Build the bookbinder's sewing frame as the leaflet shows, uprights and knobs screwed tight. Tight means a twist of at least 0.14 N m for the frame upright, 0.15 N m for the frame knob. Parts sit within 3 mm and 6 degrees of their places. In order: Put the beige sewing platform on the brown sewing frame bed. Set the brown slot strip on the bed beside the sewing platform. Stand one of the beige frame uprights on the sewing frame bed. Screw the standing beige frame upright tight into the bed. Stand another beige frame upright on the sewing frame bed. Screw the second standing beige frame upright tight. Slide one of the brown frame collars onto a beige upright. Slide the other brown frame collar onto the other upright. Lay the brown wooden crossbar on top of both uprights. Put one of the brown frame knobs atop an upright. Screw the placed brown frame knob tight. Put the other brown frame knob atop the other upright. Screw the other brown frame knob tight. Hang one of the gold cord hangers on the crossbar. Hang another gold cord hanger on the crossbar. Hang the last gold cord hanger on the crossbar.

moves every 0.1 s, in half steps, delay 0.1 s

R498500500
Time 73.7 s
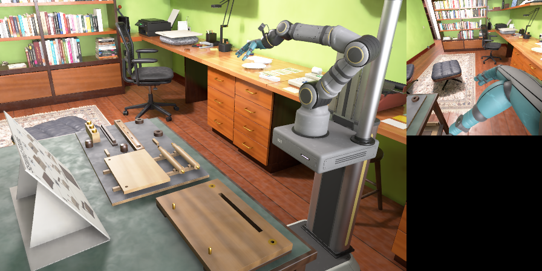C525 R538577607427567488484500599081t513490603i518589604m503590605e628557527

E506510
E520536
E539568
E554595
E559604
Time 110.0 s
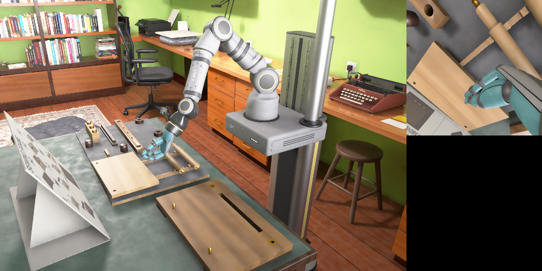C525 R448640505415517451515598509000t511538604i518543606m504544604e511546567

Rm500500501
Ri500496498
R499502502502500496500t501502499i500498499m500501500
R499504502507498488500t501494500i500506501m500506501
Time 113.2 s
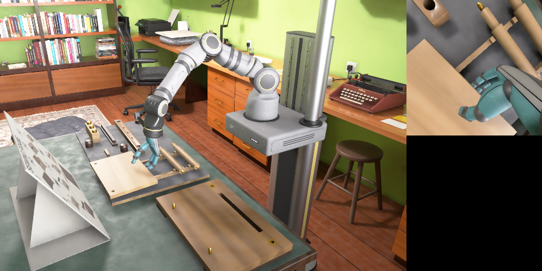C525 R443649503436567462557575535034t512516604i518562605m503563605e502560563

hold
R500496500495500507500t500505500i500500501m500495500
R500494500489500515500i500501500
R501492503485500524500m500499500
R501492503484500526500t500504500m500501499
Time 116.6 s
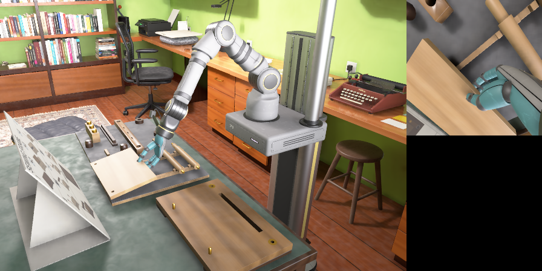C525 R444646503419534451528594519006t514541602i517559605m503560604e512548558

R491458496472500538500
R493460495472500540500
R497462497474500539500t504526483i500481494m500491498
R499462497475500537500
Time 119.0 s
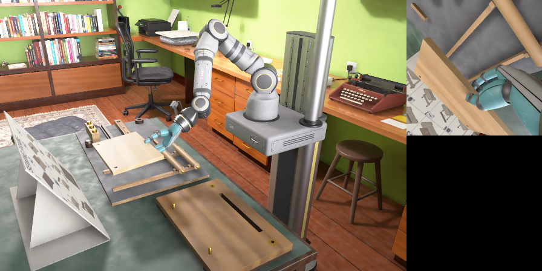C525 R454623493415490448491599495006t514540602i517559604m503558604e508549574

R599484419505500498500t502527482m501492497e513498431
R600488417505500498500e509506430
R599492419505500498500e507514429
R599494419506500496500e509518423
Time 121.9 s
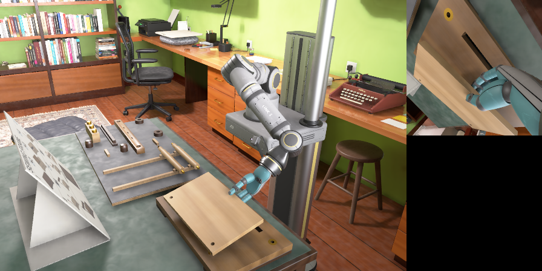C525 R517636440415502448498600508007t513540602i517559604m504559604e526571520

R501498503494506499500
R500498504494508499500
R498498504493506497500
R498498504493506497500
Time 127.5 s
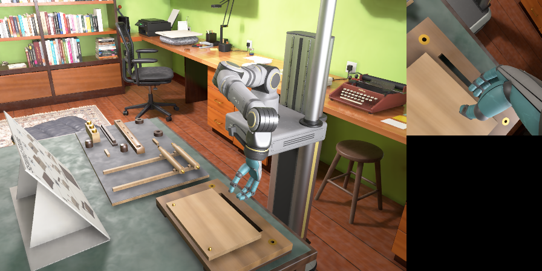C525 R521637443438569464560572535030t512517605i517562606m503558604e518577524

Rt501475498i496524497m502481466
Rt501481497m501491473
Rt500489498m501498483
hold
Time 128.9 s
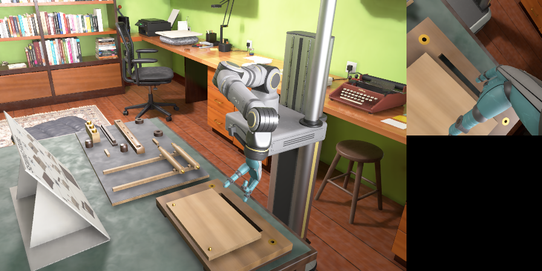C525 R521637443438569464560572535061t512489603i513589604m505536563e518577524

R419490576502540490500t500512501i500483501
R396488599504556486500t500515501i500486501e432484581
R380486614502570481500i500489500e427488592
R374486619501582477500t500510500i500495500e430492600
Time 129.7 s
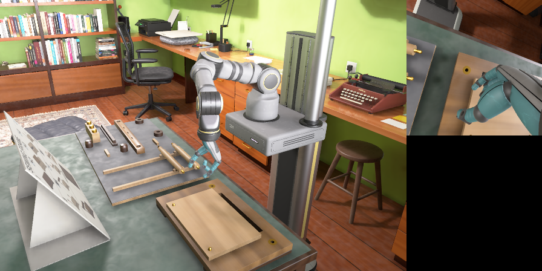C525 R492634471440580503580560490027t513512605i513567605m505536563e501573547

R366490627482616477500t500501500i500497500e469498626
R366490627479620478500t500501500i500502500e479502628
R366492627475622482500t500502500i500501500
R366492627471622487500m500500501
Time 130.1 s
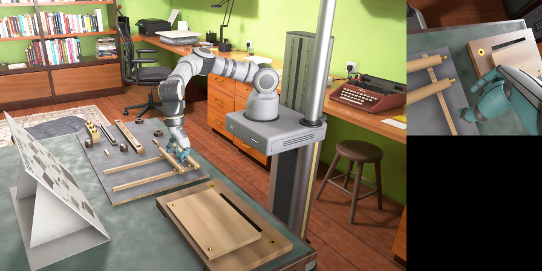C525 R470633493465589528560544434023t513514605i513562605m505536562e495573571

R365494629468622493500
R366496631469620497500e519496617
R368498632469618502500e525496607
R368500632471614507500e528494591
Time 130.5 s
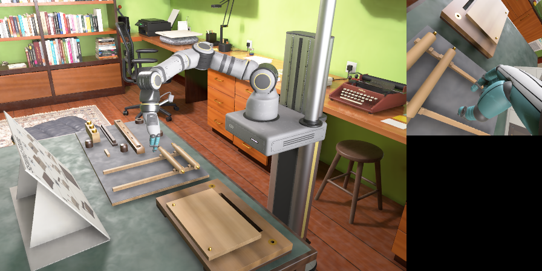C525 R453632510486595529515531406023t513515605i513564605m505536563e497572585

R370502633473610512500e529488574
R370504633476604516500e527486558
R372508632479598517500e520490539
R373514630483590519500e512496523
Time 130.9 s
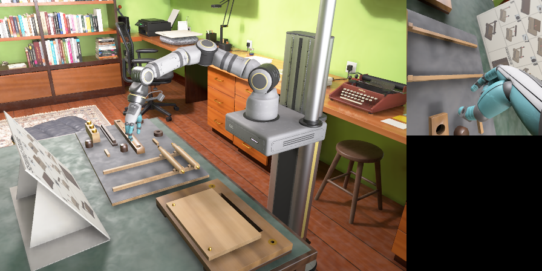C525 R431633533497598518451514414023t513515605i513564605m505536563e501571599

R377528627488582519500e501508507
R385540618490570518500e491520496
R414556587494552513500e485530489
R446566553498532510500
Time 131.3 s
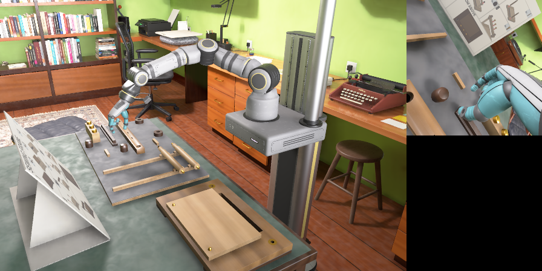C525 R412637552496599512418503443022t513515605i513564605m505536563e501573600

R474554524
R490534507
R497516501
hold
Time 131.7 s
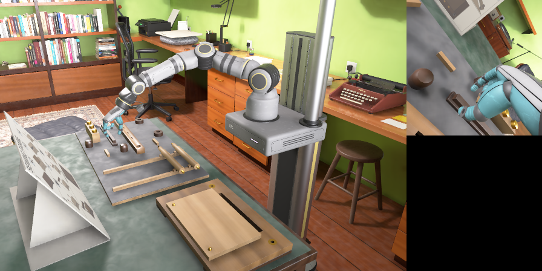C525 R407645557494599512413500451022t513515605i513564605m505536563e500576599

R500502500500500500500
hold
hold
R503516499
R503534497t500503500i500497500
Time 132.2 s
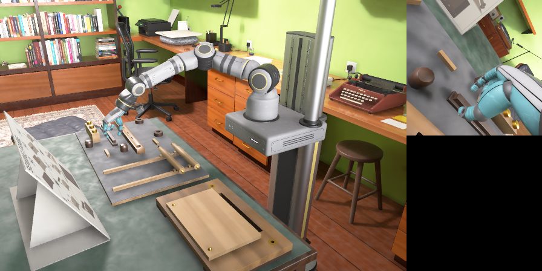C525 R407645557494599512413500451022t513515605i513564605m505536563e500576599

R503548497500498500500t500509500i500492500
R503548497t500507500
R503536499t500505499i500495499m500500499
Rt500501500i500498500
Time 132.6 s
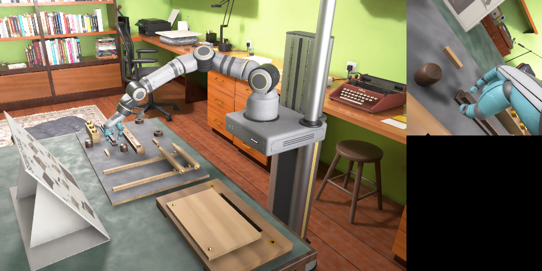C525 R408652557494599512413500451012t513522605i513557605m505536563e499579598

Rt500504500i500501500
hold
Rt500504500m500500501
Rt500502499i500497499
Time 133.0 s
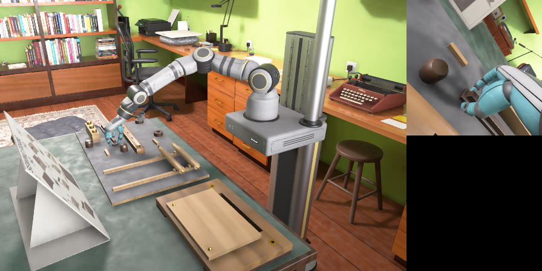C525 R408654557493599512413500451009t513525604i513557605m505536563e499579598

R498500499t500506498i500492498m500500499
Rt500509497i501488497m500500497
Ri501490498
R500496500t501509497m500500497
R498474504t501510497m500500497
R498446505
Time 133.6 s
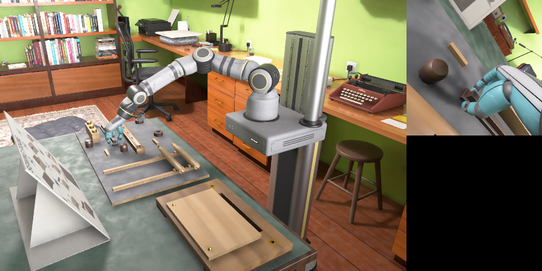C525 R408654556493599512413500451008t513525604i513555605m505536559e499579598

R494416508t501509498m500500497
R493394510e515462511
R494384513e515462511
R494378513m500500498e516460507
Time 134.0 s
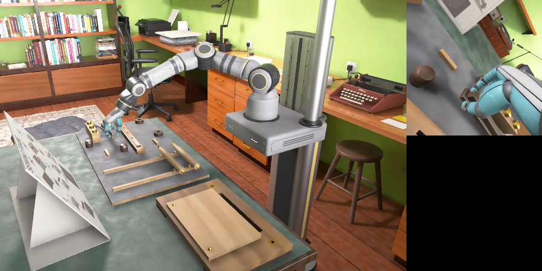C525 R407642558493599512413500451008t513525604i513555605m505536556e501574599

R493376510e516464503
R493376510
R493376510m500501499
R493376512
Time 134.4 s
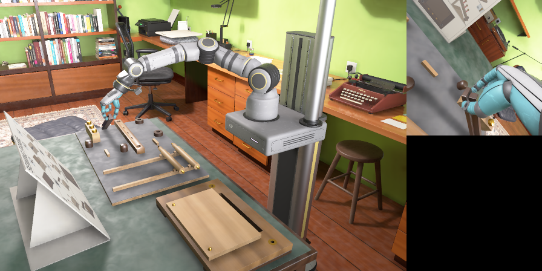C525 R406625559493599512413500451008t513526604i513555605m505536554e502569600

R493372512
R498370505
R523378482498500499500
R552390451495500498500t500510497i502490497m500501499e527448494
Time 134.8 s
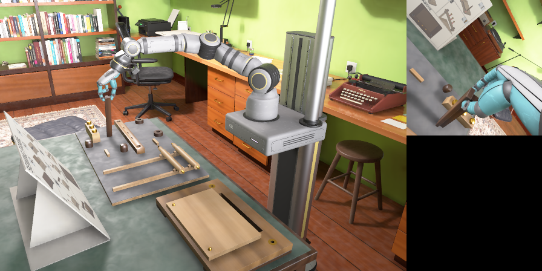C525 R405603561493599512413500451008t513526604i513555605m505537553e504563596

R584414417493500495500e541438505
R606438393492500494500e549436508
R619460382490500493500e552436505
R625472374488500493500e553440499
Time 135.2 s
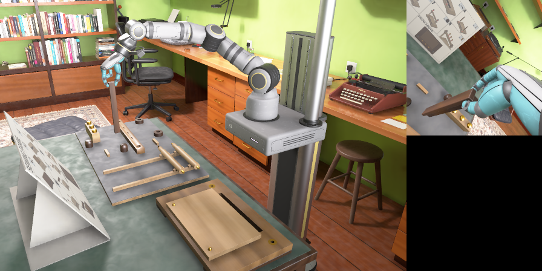C525 R417590549495600508413500450008t512526604i513555605m505538552e510553597

R628480373484500491500e549446493
R626484372485500489500e543450486
R626488372483500488500e539456480
R626490372483500488500e535460474
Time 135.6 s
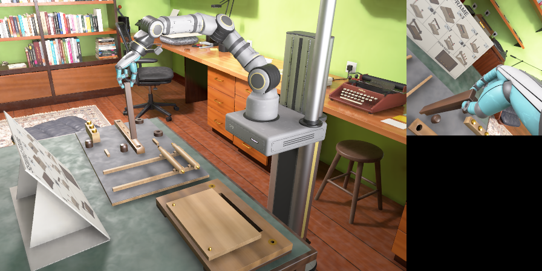C525 R436587529499600501413500451009t512526604i513555605m505538552e518545595

R626492372481500488500e533464471
R626494372481498488500e530466467
R626496372481498488500e528468462
R625498374481498489500e526472457
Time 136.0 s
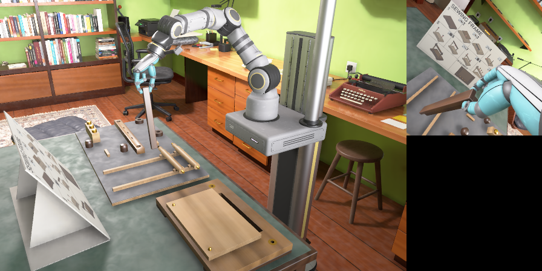C525 R453585511504600493413500451009t512526604i513555605m505538552e522540591

R628498373481500489500e523474451
R625500374481500489500
R626500372483500488500
R625504374483500488500t502510497
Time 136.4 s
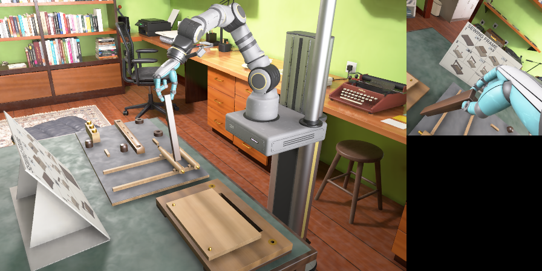C525 R475585489510598482413500451009t512526604i513555605m505538552e527535582

R626504372482498490500e520486428
R625506374482498490500e517492427
R625508374482498490500e510498422
R625510374482500490500e506504415
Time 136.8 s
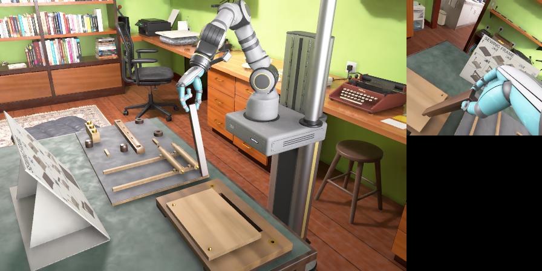C525 R495586469515595474413500450009t513525604i513555605m505538552e529533570

R625514374484500491500e502514409
R625518374484500491500e499522402
R623526375485500494500e501532393
R617536381487500494500
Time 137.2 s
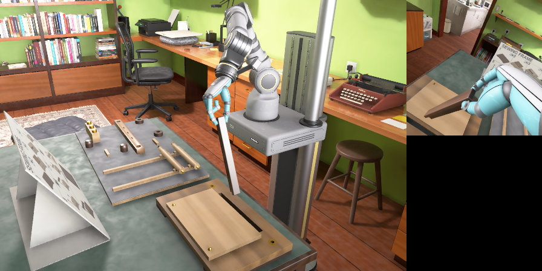C525 R512588451519593468413501450009t513525604i513555605m505538552e529535559

R594548406491500496500
R566554435
R535544465
hold
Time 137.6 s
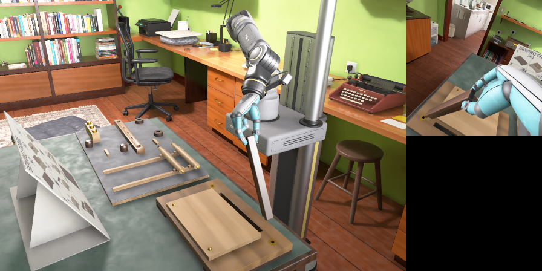C525 R528594435522590463413501450009t513525604i513555605m505538552e530540544

R504510495498500499500
hold
R497500501498500499500
hold
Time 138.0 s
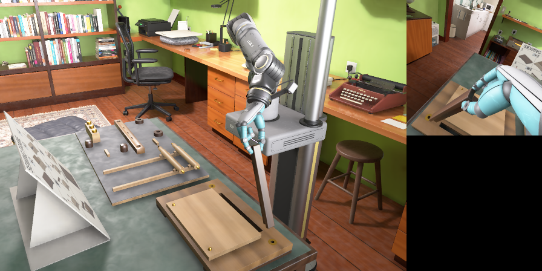C525 R530598432522590462413500450009t513525604i513555605m505538552e530542542

hold
hold
hold
R499498502
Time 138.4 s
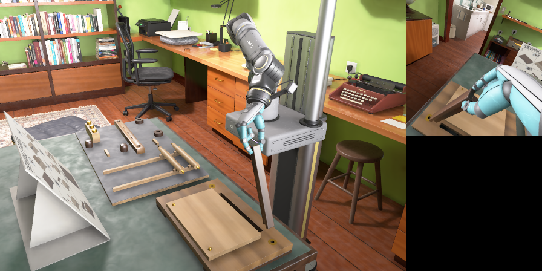C525 R530598432522590462413500450009t513525604i513555605m505538552e530542542

R501504503
R503516503499504502500
R504528506498508504500
R504534506497510503500
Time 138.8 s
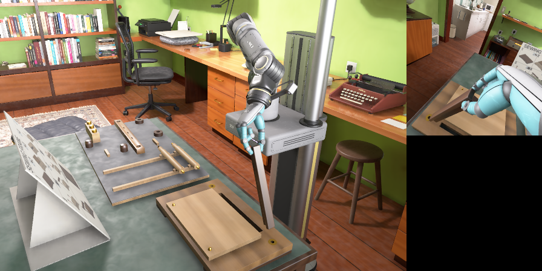C525 R530599432521590462413500451009t513525604i513555605m505538552e531542542

R500536509497510503500
R496532514
R486532527496504500500
R474536545495502498500
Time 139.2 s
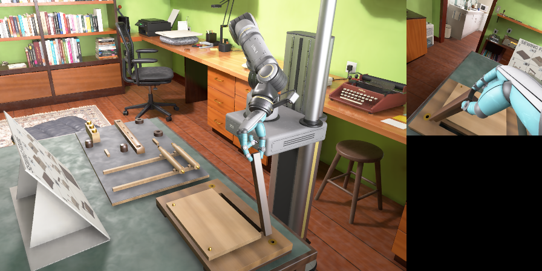C525 R530605434518590459411498455009t513525604i513555605m505538552e532541541

R462544562493500495500e496478544
R458552571492500494500
R460562567493500495500
R466568557t502509498i501489497
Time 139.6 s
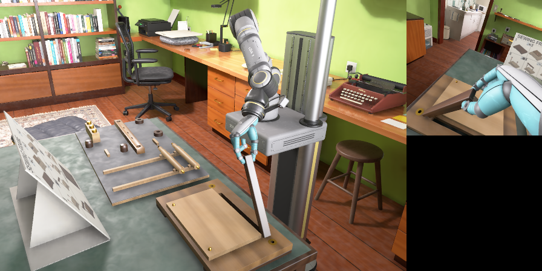C525 R525611442519587456410497456009t513526604i513555605m505538552e532537548

R471566551499502497500
R474564545
R474564543
R473564541500502500500
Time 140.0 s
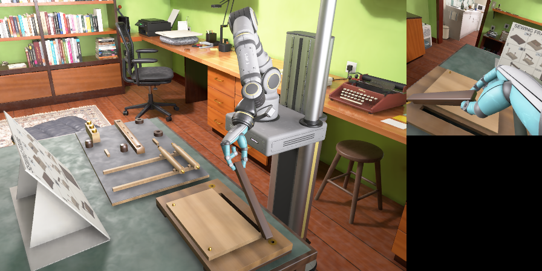C525 R521621450520587454410498456009t514525604i513554605m505538552e531537549

R474564539500502500500
R473560541
R473556543t501511497
R474550545e449526517
